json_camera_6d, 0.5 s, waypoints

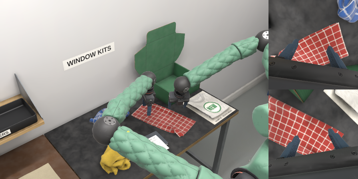R 252 98 1754, -1 59 80, 100 -5 5, 80. L 72 112 1740, -2 81 59, -26 -57 78, 79. Base. Camera 1223, -2 -81 -59
{"right": {"position": [0.252, 0.098, 1.754], "rotation": [-0.065, -0.802, 0.593, 0.998, -0.046, 0.047], "gripper": 0.080}, "left": {"position": [0.072, 0.112, 1.740], "rotation": [-0.965, 0.141, -0.221, -0.262, -0.572, 0.778], "gripper": 0.079}, "base": [0.000, 0.000, 0.000]}

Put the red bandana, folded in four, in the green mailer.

{"right": {"position": [0.222, 0.096, 1.819], "rotation": [0.447, -0.544, 0.710, 0.895, 0.269, -0.357], "gripper": 0.087}, "left": {"position": [0.133, 0.153, 1.744], "rotation": [-0.720, 0.462, -0.517, -0.692, -0.424, 0.585], "gripper": 0.087}, "base": [0.000, 0.000, 0.000]}
